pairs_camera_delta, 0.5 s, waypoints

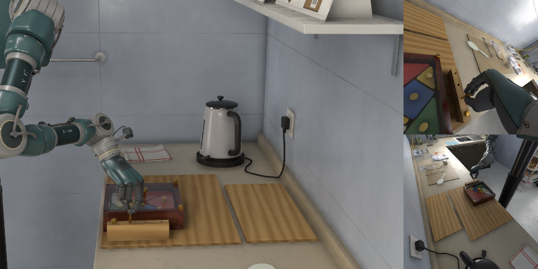R -187 190 1683, -2 96 27, 80 17 -58, 5, tips 15 36 124, 25 54 126, 6 58 125, -10 40 61, -21 40 55. Base. Camera 744, 2 -96 -27

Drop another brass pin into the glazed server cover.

position x=+1 y=-29 z=-8 rotation rx=+0.0 ry=+0.0 rz=+0.1 grip=-5 thumb thumb_x=+1 thumb_y=+11 thumb_z=-3 index index_x=-2 index_y=-6 index_z=-2 middle middle_x=+0 middle_y=-5 middle_z=-2 ring ring_x=-1 ring_y=+2 ring_z=-4 little little_x=-1 little_y=+2 little_z=-4 | base forward=+0 left=+0 turn_left=+0.0
